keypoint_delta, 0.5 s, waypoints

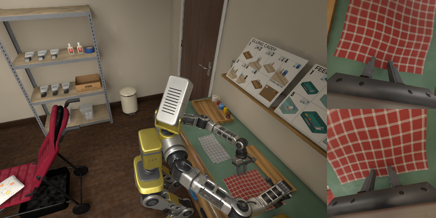R 578 1075 534, -4 99 9, 95 0 33, 34. L 508 1073 740, 12 92 -37, -95 0 -32, 34. Base. Camera 1093, 0 60 80, 100 0 0

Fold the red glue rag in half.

R500507500505500502494499498 L499507500507500501496500497 B500500500
